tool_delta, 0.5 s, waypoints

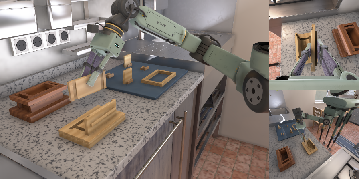R -137 242 635, -43 75 -50, -75 1 66, 15. Base. Camera 375, -1 40 92, 100 1 0

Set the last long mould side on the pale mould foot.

R485488561513500483485 B500500500
